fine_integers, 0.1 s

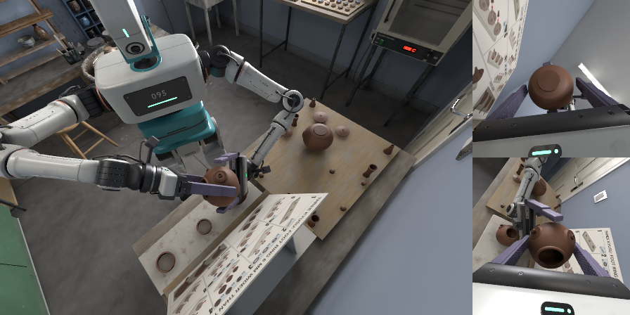R 501 79 306, 19 80 -57, 71 29 64, 110. L 499 79 306, 45 -50 73, -71 30 64, 128. Base. Camera 766 70 836, -53 13 -84, 37 93 -9
50099,7946,30629,-11471,-23488,-13356,11047,49924,7938,30589,7646,1567,10108,12760,0,0,0

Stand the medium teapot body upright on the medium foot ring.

50885,6997,32098,-11451,-23483,-13394,10047,49074,8856,29188,7637,1565,10116,12760,-1,1,-2
